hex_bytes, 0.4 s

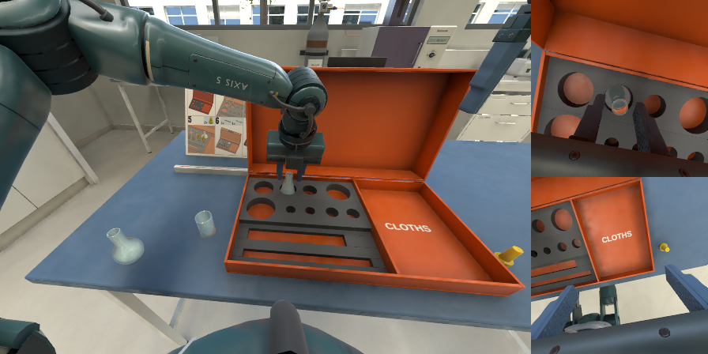R 325 67 236, 0 100 0, 100 0 -9, 110. L 60 272 357, 1 96 28, 100 1 -8, 36. Base. Head 5 38. Camera 349, 0 61 79, 100 0 0

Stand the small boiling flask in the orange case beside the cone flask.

80080080080080080000082379C58A800800800AB5800800800800800
